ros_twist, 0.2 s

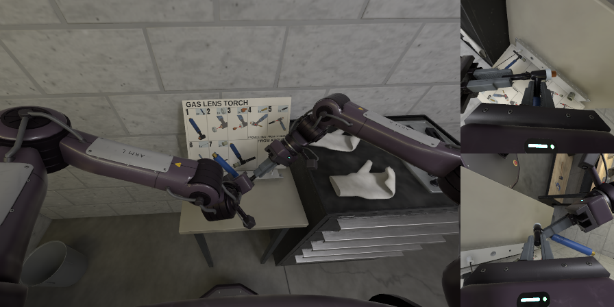R 474 -120 159, -22 68 -70, -28 64 71, 13. L 459 -58 136, 69 -32 -66, -18 80 -58, 13. Base. Camera 135 -6 650, 66 -4 -75, -6 -100 0

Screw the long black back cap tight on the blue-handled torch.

right_twist: {linear: {x: 0.000, y: 0.000, z: -0.001}, angular: {x: -0.42, y: 1.37, z: -1.40}}
right_gripper: {position: 0.023}
left_twist: {linear: {x: 0.000, y: 0.000, z: 0.000}, angular: {x: 0.00, y: 0.00, z: 0.00}}
left_gripper: {position: 0.000}
cmd_vel: {linear: {x: 0.000, y: 0.000}, angular: {z: 0.00}}
